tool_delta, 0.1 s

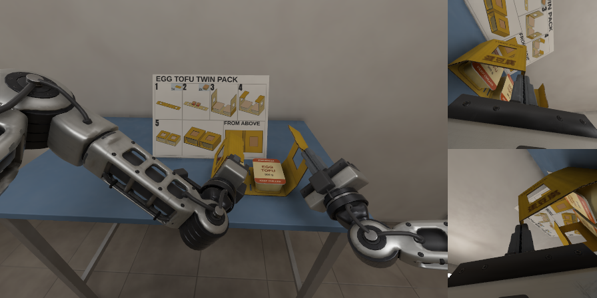R 204 263 372, -16 -14 98, -54 84 3, 2. L 27 288 380, 28 13 95, 49 -87 -3, 2. Base. Camera 417, 0 55 83, 100 0 0

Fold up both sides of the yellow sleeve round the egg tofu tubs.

R498504500495499485498 L481493505508500527498 B500500500
